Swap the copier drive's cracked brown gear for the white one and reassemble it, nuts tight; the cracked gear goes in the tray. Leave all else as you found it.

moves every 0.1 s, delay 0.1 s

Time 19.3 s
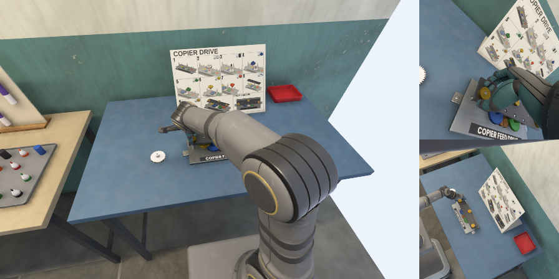C547 R483627370499600499519501598032t512517605i520561605m505561605e523552283 E491547

R500501501501574499500
R500501501500574499500
R501502500500574499500
R501501500500573499500
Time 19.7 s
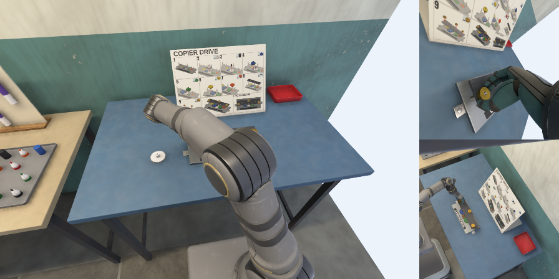C547 R484627371499600500586501552032t512517605i520561605m505561605e510559292 E491547

R501501499499558499500
R501501499499535499500
R501500499499515500500
hold
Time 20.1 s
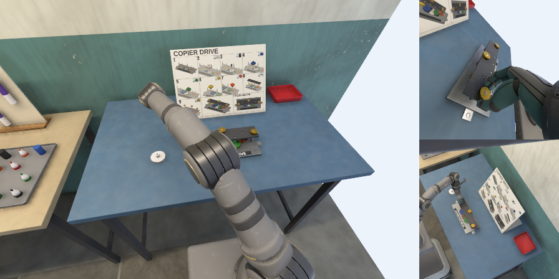C547 R484627371500600500600500493032t512517605i520561605m505561605e501572304 E491547

hold
hold
R501499501500498500500t500504500i500497500m500497500
R501499501501497500500t500506500i500495500m500495500
